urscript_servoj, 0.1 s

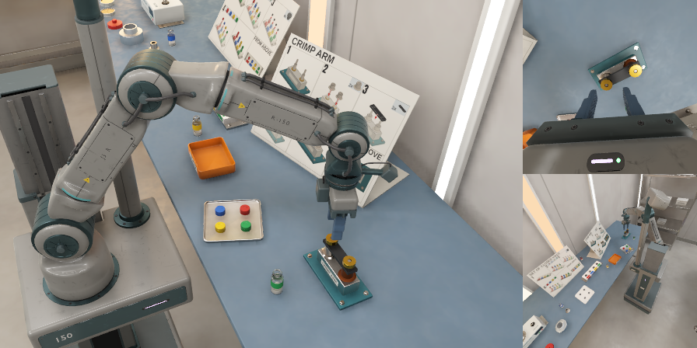R joints -74 29 -13 83 7 70 173, 290 500 138, 0 -1 -100, 92 -38 0, 46. Torso joints 446. Base. Camera 915 41 929, -69 32 -65, 42 91 0
servoj([-1.2961, 0.4986, -0.2286, 1.4530, 0.1159, 1.2140, 3.0168])
rq_move(149)
set_torso([0.446])
set_base([0.000, 0.000, 0.0000])

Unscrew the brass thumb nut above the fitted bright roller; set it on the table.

servoj([-1.3028, 0.5111, -0.2246, 1.4813, 0.1171, 1.1732, 3.0231])
set_base([0.000, 0.000, -0.0002])
